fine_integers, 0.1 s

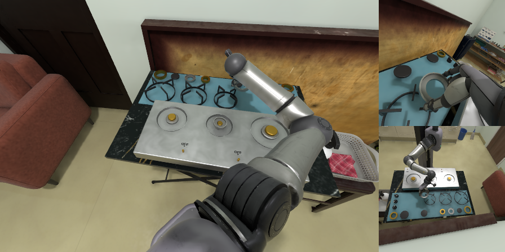R 365 -580 849, 34 -23 -91, -58 -81 -1, 50, tips 12 -3 105, 13 81 106, 5 38 53, -8 36 47. Base. Head -40 55. Camera 106 -49 1294, 44 -37 -82, -64 -77 0
36546,-58033,84913,28167,-9063,6164,5042,1219,-347,10458,1256,8128,10610,523,3783,5307,-813,3570,4694,0,0,0,-6983,9600

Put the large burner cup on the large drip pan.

30115,-55957,85130,27425,-10549,5833,3510,1361,1583,10576,1282,6331,10814,525,3787,5303,-811,3574,4686,-5,-1,-5,-6960,9602
